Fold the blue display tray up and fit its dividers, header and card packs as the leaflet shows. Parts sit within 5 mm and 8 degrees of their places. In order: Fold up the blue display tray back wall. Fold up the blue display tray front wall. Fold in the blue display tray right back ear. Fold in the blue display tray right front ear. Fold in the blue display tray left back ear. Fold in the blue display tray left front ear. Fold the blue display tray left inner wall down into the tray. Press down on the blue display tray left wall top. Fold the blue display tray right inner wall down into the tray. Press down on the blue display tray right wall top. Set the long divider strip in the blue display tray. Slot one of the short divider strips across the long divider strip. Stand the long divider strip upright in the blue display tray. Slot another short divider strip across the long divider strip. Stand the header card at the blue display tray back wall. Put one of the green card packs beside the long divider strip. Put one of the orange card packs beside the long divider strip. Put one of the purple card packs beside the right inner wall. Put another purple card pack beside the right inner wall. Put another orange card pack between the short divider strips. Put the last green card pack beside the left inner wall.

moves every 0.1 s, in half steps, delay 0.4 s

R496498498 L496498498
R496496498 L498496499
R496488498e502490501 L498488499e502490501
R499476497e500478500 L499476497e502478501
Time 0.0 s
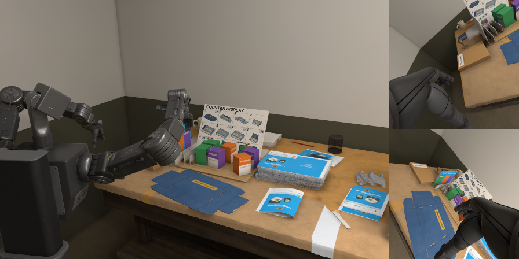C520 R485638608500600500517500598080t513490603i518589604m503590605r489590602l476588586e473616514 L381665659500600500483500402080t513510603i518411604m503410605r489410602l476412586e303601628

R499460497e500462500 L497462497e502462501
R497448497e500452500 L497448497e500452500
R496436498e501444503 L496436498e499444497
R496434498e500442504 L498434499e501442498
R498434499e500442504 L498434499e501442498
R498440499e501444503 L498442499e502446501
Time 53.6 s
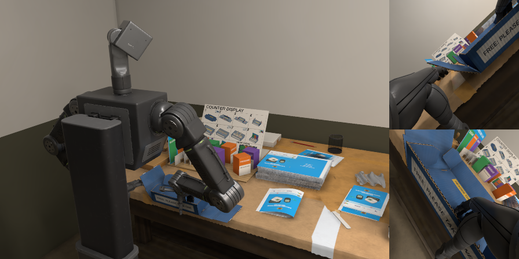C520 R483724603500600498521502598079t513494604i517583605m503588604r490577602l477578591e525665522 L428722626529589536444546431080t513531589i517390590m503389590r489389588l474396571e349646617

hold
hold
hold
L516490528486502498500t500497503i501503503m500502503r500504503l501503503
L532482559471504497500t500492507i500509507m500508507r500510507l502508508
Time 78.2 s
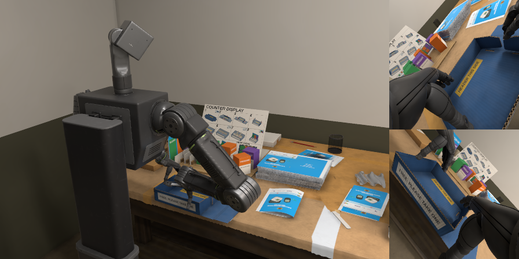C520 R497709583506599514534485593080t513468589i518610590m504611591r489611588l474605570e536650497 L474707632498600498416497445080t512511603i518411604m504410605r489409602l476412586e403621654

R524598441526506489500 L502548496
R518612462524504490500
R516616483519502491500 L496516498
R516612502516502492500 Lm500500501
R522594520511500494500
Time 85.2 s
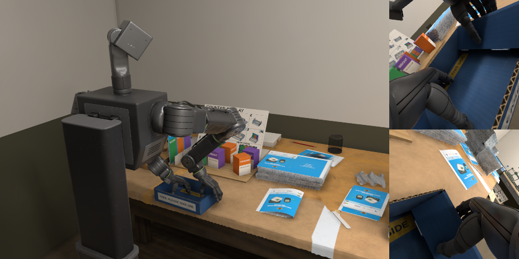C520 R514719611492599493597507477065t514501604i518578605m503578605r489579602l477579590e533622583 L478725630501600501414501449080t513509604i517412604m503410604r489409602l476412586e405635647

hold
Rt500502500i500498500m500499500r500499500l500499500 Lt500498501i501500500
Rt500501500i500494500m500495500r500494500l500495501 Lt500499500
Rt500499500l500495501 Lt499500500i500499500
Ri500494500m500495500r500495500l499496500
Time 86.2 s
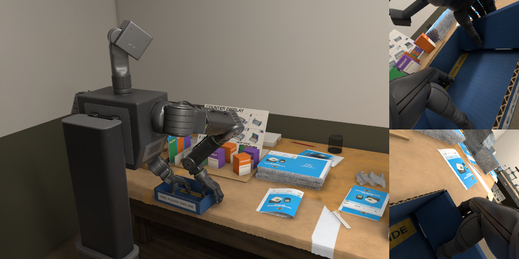C520 R515720611493600493597505476062t513497604i518571605m503573605r490573602l478569593e533622584 L478725630501600501414501449080t513509604i518412605m503410604r489409602l476412586e405635647

Ri500495500m500495500r500495500l500498499 Lt500499501
Rt500501500i500495500m500495500r500495500l500494500
Ri500496500m500495500r500495500l500494500
Ri500496500m500495500r500495500l500494500
Ri500496500m500495500r500495500l500494500 Lt499501500
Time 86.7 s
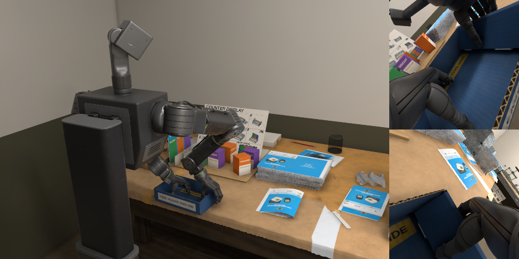C520 R515720611493599493597506476055t513497604i518563605m503565605r490565602l477570591e533622583 L478725630501600501414502449080t513509604i518412605m503410604r489409602l476412586e405635647

Ri500496500m500495500r500495500l500494500
Ri500496500m500495500r500495500l500495500
Ri500496500m500495500r500495500l500495500
Ri500496500m500495500r500495500l500495500
Ri500495500m500495500r500495500l500495500
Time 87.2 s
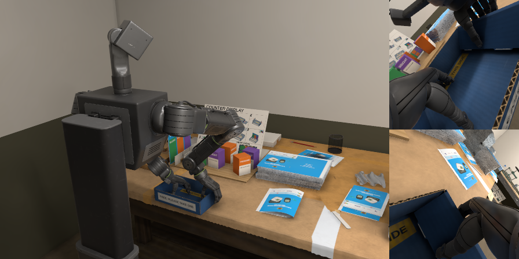C520 R515720611493599493597506476048t513496604i518556605m503557605r490557602l477561591e533622583 L478725630501600501414502449080t513509604i518412605m503410604r489409602l476412586e405635647

Ri500495500m500495500r500495500l500495500 Lt500501500
Ri500499500m500495500r500495500l500495500
Ri500501500m500495500r500495500l500495500
Rm500495500r500495500l501495500 Lt499500500
Rt500510501i500494498m500499499l501495500 Lt500498501
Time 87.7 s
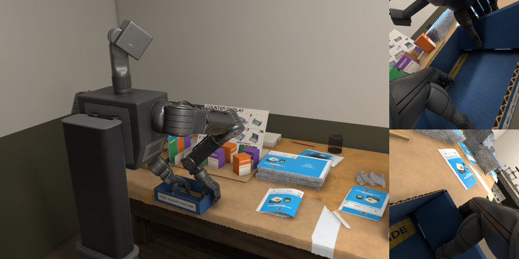C520 R515720611493599493597506476041t513496604i518551606m503549605r490549602l476553591e533622583 L478725630501600501414501449080t513509604i518412605m503410604r489409602l476412586e405635647

Rt500524501i499487496m500496497 Li500501500
Rt501537497i499482493m501493495
Rt502535496i499482492m501491495 Li500499500
Rt502530492i499478491m501485494r500498500l500498500 Lt500499500
Rt502530490i497472488m501483494r500496500l500496500
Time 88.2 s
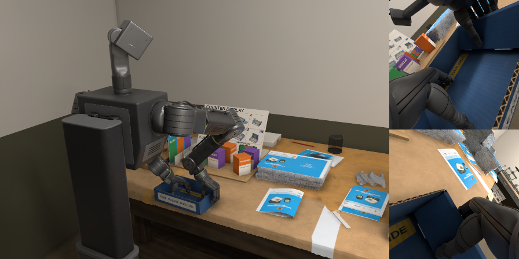C520 R515720611493599493597506476037t513498604i518550605m503545605r490542602l477545592e533622583 L478725630501600501414502449080t513509604i518413605m503410604r489409602l476412586e405635647

Rt501530490 Lt499500500i500498499
R497502503i496472486
Rm502486492
hold
Lt501500500m501499501
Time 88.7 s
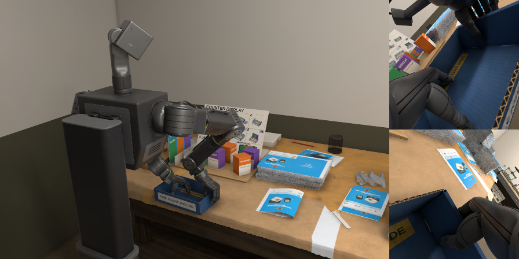C520 R516720610493600493597505476017t514513605i518545606m503541606r489540602l477542592e533622583 L478725630501600501414502449080t513509603i517413605m503410604r489409602l476412586e405635647

Lt501500500
hold
hold
Rt503522493m501491495
hold
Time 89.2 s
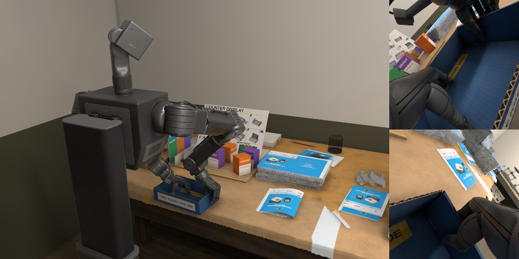C520 R516721610493600493597505476004t512521603i518540605m504535604r490538602l477540592e533622583 L478725630501600501414502449080t511510603i517415605m502411604r489409602l476412586e405635647

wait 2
R493498506
R493496506
R493494506
R493492506
R493490506
R494488504
R492488503
R494488504
R494490504
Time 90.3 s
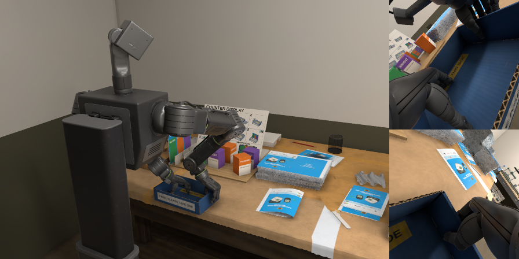C520 R516720610493600493597505476004t513521603i518540605m504536605r490538602l477540592e533622583 L478725631501600501414502449080t511510603i517415605m502411604r489409602l476412586e405635647

hold
R494492504t504522492m501491493
hold
hold
R494500504
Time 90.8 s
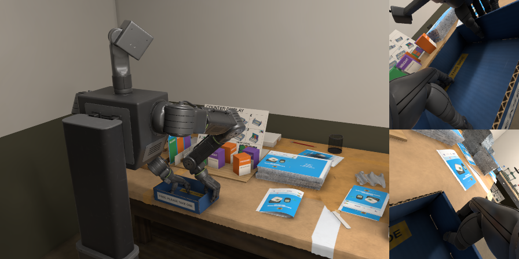C520 R516719610493600493597505476004t513521603i518540605m504536605r490538602l477540592e533622583 L478725631502600501414502449080t511510603i517415605m502411603r489409602l476412586e405635647

R494506504
R494512504
R494512504
R494514504
R494516504
R494516504
Rt502524491i497481489m501494496
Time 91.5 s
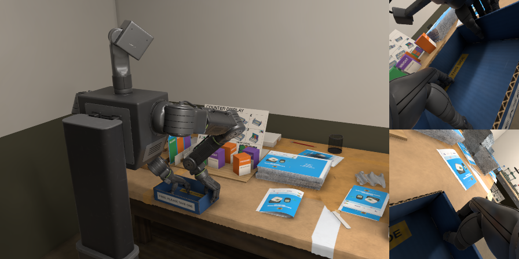C520 R516720610493600493597505476004t514521603i518540605m504535604r490538602l477540592e533623583 L478725631501600501414502449080t511511603i517415605m502411604r489409602l476412586e405635647

hold
hold
hold
Rt502519495i498485493m501495498
Rt501506499i499495498m500498499
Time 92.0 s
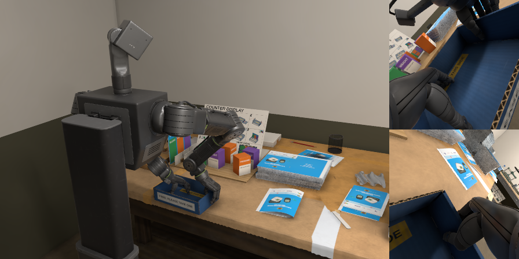C520 R516721610493600493597505476004t513521603i518539605m504535603r490538602l477540592e533623583 L478725630501600501414502449080t510510603i517414605m501410604r489409602l476412586e405635647

Rt500499500i500501500m500501500r500501500
Rt500499500i500502501r500502500l500502500
R495510502t500498500m500501500r500503500l500503500
Rt500497500i501504501m500502500r500503500l500503500
Rt500495500i500506499m500507500r500507500l499507500
Rt500491501i500517498m501521500r500514500l499516501
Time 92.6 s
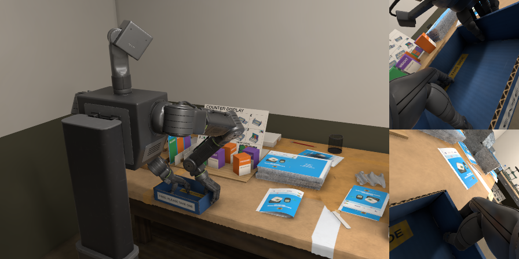C520 R516722611493600493597505476007t513520603i517542605m503537604r490539602l477540592e532624583 L478725631501600501414502449080t511510603i517414605m502411604r489409602l476412586e405635647

Rt500488501i501524496m501529500r500523501l500518501
Rt500493501i500520498m501517500r500518500l500517500
Rt500498500i500508500m500508500l500511499
Rt500503500i499500502m500501501r500504499l500506499
Rt500504500r500502500
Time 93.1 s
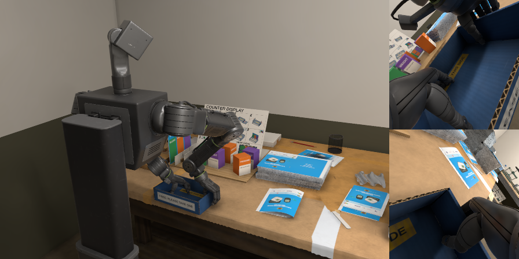C520 R515723611493600493597505476034t513511604i518558604m503557605r489554602l476556593e532624583 L478725631501600501414502449080t511510603i517414605m502411604r489409602l476412586e405635647

Rt500505500i500498501
hold
hold
hold
hold
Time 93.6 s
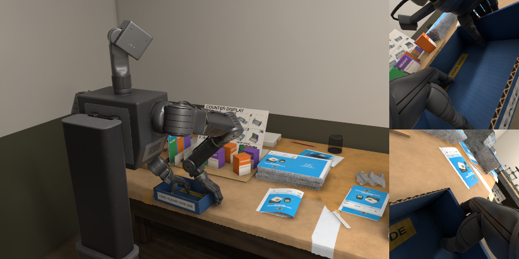C520 R515723611493600493597505476041t513512604i517566605m504565605r489566602l476567592e532624583 L478725631501600501414502449080t511510603i517414605m502411604r489409602l476412586e405635647

hold
R501500498
hold
R502500496
hold
R501500498
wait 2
R498472499t499494500i500506500m500506500r500506500l501506500
R498446499500498500500t499489500i500511500m500511500r500511500l501509500e515458506
R496428498500494500500t500484500i500516500m500516500r500515500l501512498e522442505
R494428498499490502500t500483500i500517500m500517500r500516500l500512496e519438506
R491436496498484504500t500486499i500513499m500514500r500514500l499512494e511434511
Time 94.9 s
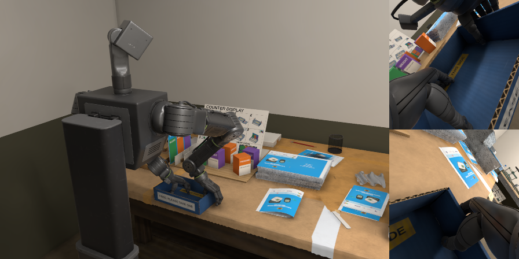C520 R515722611493600493597505476041t513513604i518566605m504566605r489567602l477569592e532624583 L478725631501600501414502449080t511510603i517414605m502411604r489409602l476412586e405635647

R490446494500478504500i500508499l499508496e503434514
R490458492500472504500e502440512
R489468489500466504500
R488478486500460506500
R486486486500456506500
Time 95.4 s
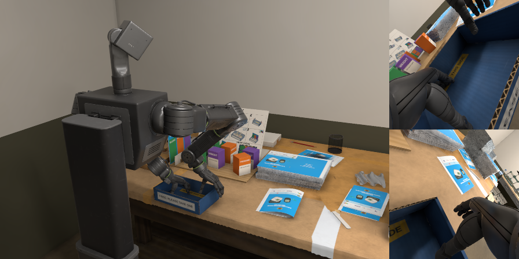C520 R514709610492599493598507484080t512491604i518589604m503589606r489589602l477586587e536612585 L478725631501600501414502449080t511510603i517414605m502411604r489409602l476412586e405635647

R485492485501452509500
R485496485501450509500
R483496484501450509500
R483496482501450507500
R483496482501450507500e518494483
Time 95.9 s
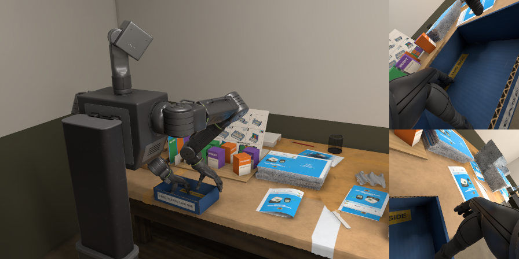C520 R511704608491599491599510511080t512490603i518588605m503590606r489590602l476588586e537605585 L478725631501600501414502449080t511510603i517414605m502411604r489409602l476412586e405635648

R485496483501450509500e530508469
R485498485501450509500e538516460
R485498485501450509500e537518459
R485498485501450509500e539520453
R483496484501450509500e542524446
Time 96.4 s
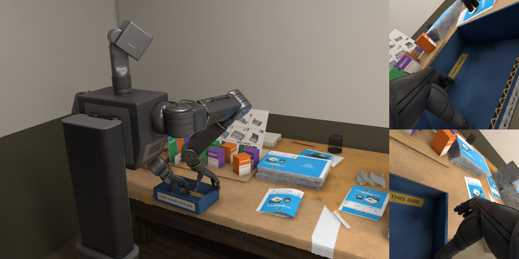C520 R507703605489599488588515544080t512490603i518588605m503590606r489590602l476588586e540603582 L478725631501600501414502449080t511510603i517414605m502411604r489409602l476412586e405635647

R485496485503450508500e543532438
R485498483503452508500e539534436
R489510489502466505500e529542445
R494524493e518548457
R499536497e507554468
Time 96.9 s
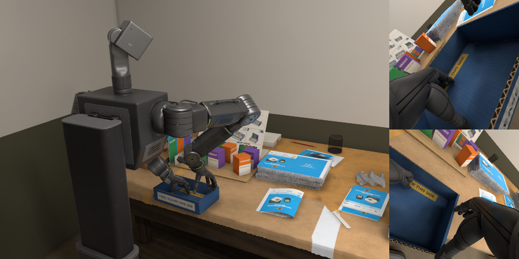C520 R504703602488598484567520571080t512490603i518588605m503590606r489590602l476588586e548607572 L478725631501600501414502449080t511510603i517414605m502411604r489409602l476412586e405635647

R501538498e504546476
R501528498
hold
Rm500502501
R501514498496500505500 L499510497499500502500
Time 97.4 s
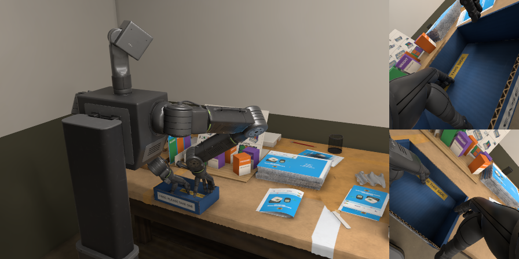C520 R503706601489598484555520581080t512490603i518588605m503589605r489590602l476588586e552616564 L478725631501600501414502449080t511510603i517414605m502410604r489409602l476412586e405635647

R499488502498498504500m500503502 L494492504501496498500
R498464510504494502500 L489474511505490493500
R496462524513486495500m501504502 L480466522508484486500
R491470537524480488500m500501500e495490513 L471466529515478480500m500501501r500501500
R486492544533476483500m500499500e485510520 L464474530516476476500t500501500i500496499
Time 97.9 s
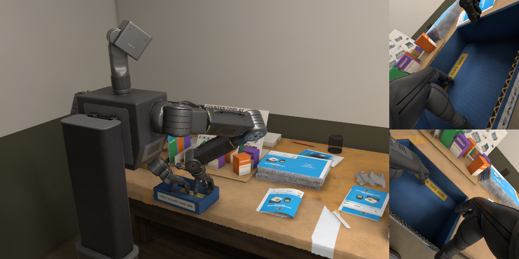C520 R503707601491599485555517582080t512490603i518588605m503588604r489590602l476588586e552617563 L477725631502600501414502448080t511509603i517414605m502410604r489409602l476412586e405635647

R486510548537474483500m500498499e483534510 L465480533517474475500
R490530550537476483500e484562491 L475488524512480481500r500499500
R499550545535480484500e484584472 L487494516509488489500m500499500
R505576535530484486500e480604455
R511594526524490488500e475610444 L501498503
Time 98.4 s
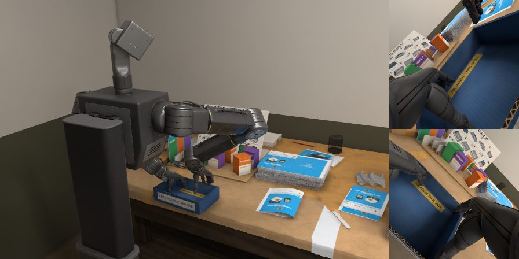C520 R502702607498600498546503588080t512490603i518588605m503591606r489590602l476588586e552616564 L474720636511599509422515440080t512510603i517413605m503411605r489410602l476412586e397636648

R525578528518494492500e482578456 L516498513
R539546536510496496500 L533498529500498500500
R552518547505496498500 L547500543e541490506
R557506552 L551500549500496500500e545490506
R558500554502498501500 L553500550e546490504
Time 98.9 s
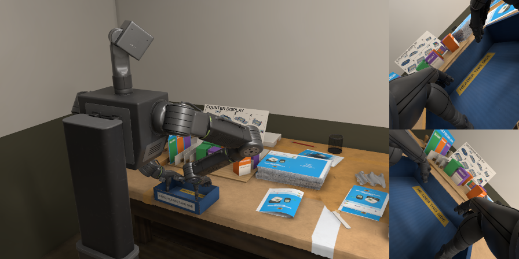C520 R503716617507598519534480592080t512490603i518588605m503590605r489590602l476588586e547635558 L472719639517597515427523435080t512510603i517411604m503410606r489409602l476412586e392638646

R556498553502498501500 L553498550500496500500e545494501
R556498553500496500500 L553498550e546494499
R554498553 L554498548e546496498
R556498553 L554498548501498498500e547496496
R556498553500498500500 L553498550501496498500
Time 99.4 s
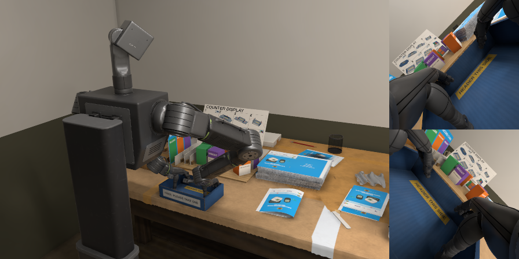C520 R514719627507597521532478592080t512490603i518588605m503590605r489590603l476588586e548633558 L482719649516598515428522434080t512510603i517411604m503410606r489410602l476412586e401636647

R556496553 L553498550
R556496553502496501500 L553496550500496500500
R554498553 L553496550
R553498550e487494525 L550496547500496500500
R537498535501498498500 L536496532
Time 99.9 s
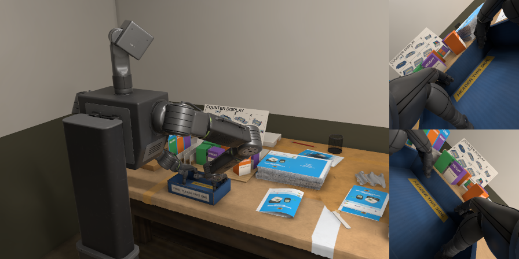C520 R525719638507598521530478593080t512490603i518588605m503590605r489590603l476588586e548631561 L493719659516597515430522432080t512510603i517411604m503410606r489410602l476412586e410636646

R521492517 L520492515
R496464498496500500500 L503466493498500504500e507470514
R481430483490500502500 L493432475495500507500e494444530
R479396478490500502500 L488398471492500508500e481422542
R482384480 L488384476e479418541
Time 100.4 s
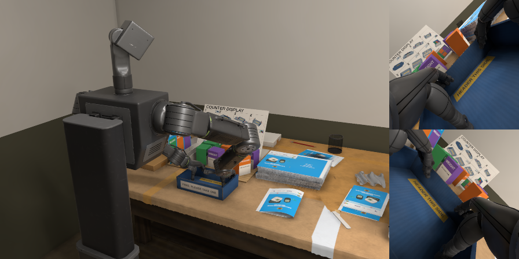C520 R534719647506597522528478593080t512490603i518588605m503590605r489590603l476588586e546629565 L502719667516598515431522431080t512510603i517411604m503410606r489410602l476412586e418636644

R489408485 L491408485
L494446493499500502500
hold
hold
hold
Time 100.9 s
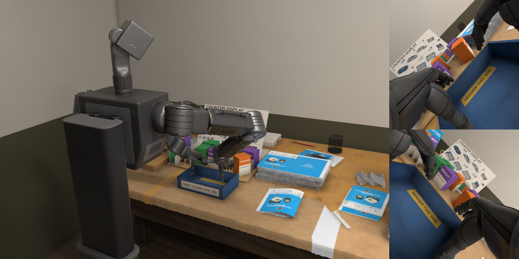C520 R532701644505598518529482594080t512490603i518588605m503590605r489590602l476588586e552615564 L501702663513598512431518430080t512510603i517411604m503410606r489409602l476412586e415623651

hold
hold
L497498497
R496496498 L496496498
L496496498
hold
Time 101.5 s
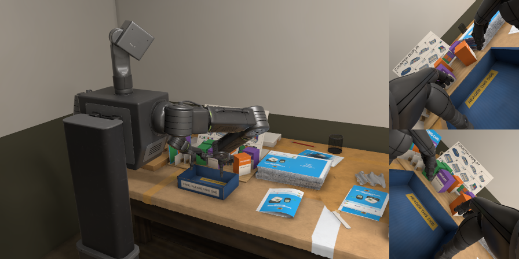C520 R531699644505598517528482594080t512490603i518588605m503590605r489590602l476588586e553613563 L500699663512599512431517430080t512510603i517411604m503410606r489409602l476412586e414621652

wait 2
Rr500499500
Ri501501500r500482500l501493503
Ri502501500m501500500r500458490l503470505
Rm502500500r502448465l506449489
Rr502465457l505454465
Rr502486468l504477461
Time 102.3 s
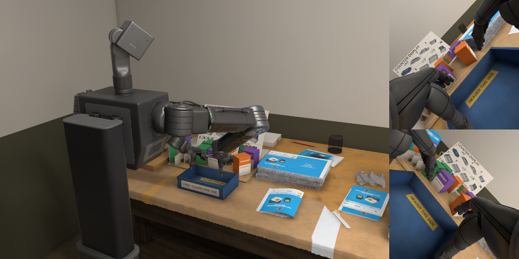C520 R531699644505598517528482594080t512490603i518588605m503590605r489590602l476588586e553613563 L500699663512599512431517430080t512510603i517411604m503410606r489409602l476412586e414621652

Rl501495477
Rl500501492
R503496499500498500500t500502501i500497501m500497500r500500496l500500497 L492494499
R524478505502488494500t500508501i500492501m500491500 L462472504502498501500
R553460513504476491500t500512501i500488501m500487500 L426446512503496503500e434458523
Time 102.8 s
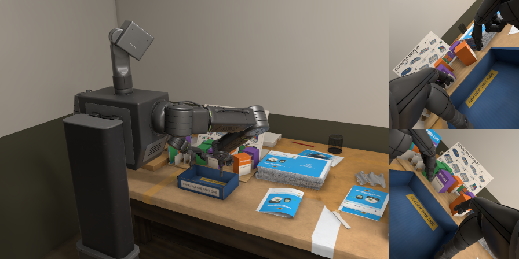C520 R531699644505598517528482594080t512490603i520589604m505590605r491534560l482532555e553613563 L500699663512599512431517430080t512510603i517411604m503410606r489409602l476412586e414621652

R583450519506466485500t500511501m500488501e522470468 L390436519505494504500e402446527
R603454519508458482500i500495498m500488500e522476463 L369438524504492506500e385444522
R608466506510454480500t500504499i500494499m500488500e519492458 L358448524e374450513
R603478491510452480500t500503498i500490499m500488499e519502454 L354452524502494505500e366452501
R587492467510454480500t500507499i500488500m500488500 L351458525502494505500e362456488
